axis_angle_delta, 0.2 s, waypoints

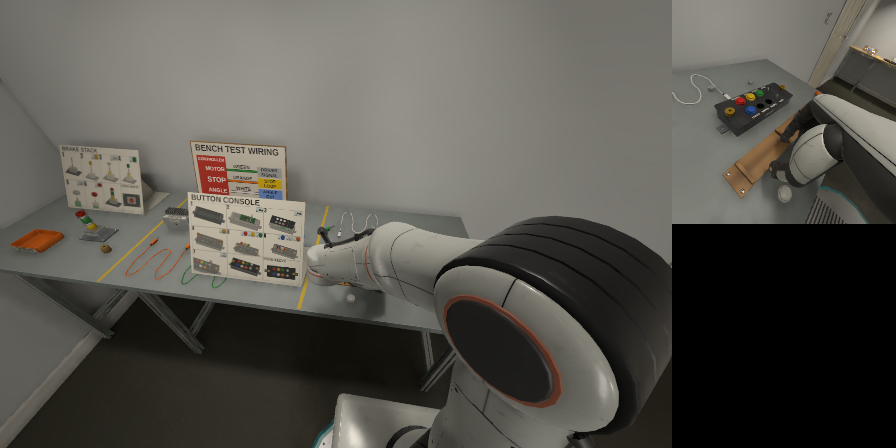R 510 142 930, 32 7 -95, 37 -93 5, 26, tips 21 33 176, 22 98 178, 9 62 106, -14 57 94, -30 56 84. Base. Head 8 41. Camera 24 169 1578, 75 11 -66, 14 -99 0

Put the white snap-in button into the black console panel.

position: -3.9 1.9 -0.8; rotation: 0.05 0.08 1.00 6.6; gripper: 2.6; thumb: 0.0 0.0 0.0; index: 0.0 0.0 0.0; middle: 0.0 0.0 0.0; ring: 0.0 0.0 0.0; little: 0.0 0.1 -0.1
head: -0.1 0.0
